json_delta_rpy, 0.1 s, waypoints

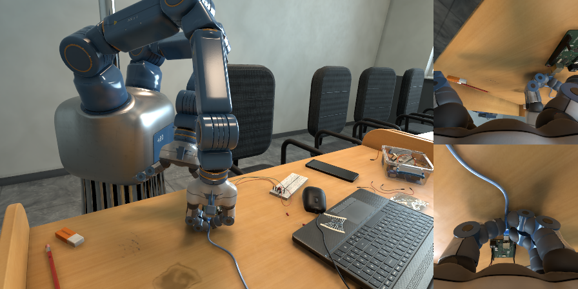R 451 -377 18, -3 5 -100, -99 -15 2, 3, tips 0 -11 108, 15 11 108, -16 16 110. L 346 -323 57, -3 -48 -88, 97 18 -14, 115, tips 0 92 100, 15 -91 103, -15 -91 103. Camera 556 -853 386, -19 92 -35, 97 22 6

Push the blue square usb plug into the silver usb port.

{"right": {"position": {"x": 0.0, "y": 1.7, "z": 0.2}, "rotation": {"roll": 0.4, "pitch": -0.6, "yaw": 0.0}, "grip": 0.00, "thumb": {"thumb_x": 0.0, "thumb_y": 3.9, "thumb_z": -2.6}, "index": {"index_x": 0.1, "index_y": -1.3, "index_z": -0.3}, "middle": {"middle_x": -0.1, "middle_y": -5.0, "middle_z": -3.5}}, "left": {"position": {"x": -0.9, "y": 1.4, "z": -18.7}, "rotation": {"roll": -0.1, "pitch": 0.0, "yaw": -0.5}, "thumb": {"thumb_x": 0.0, "thumb_y": 0.1, "thumb_z": -0.2}, "index": {"index_x": 0.0, "index_y": -0.8, "index_z": -0.5}, "middle": {"middle_x": 0.0, "middle_y": -0.8, "middle_z": -0.5}}}
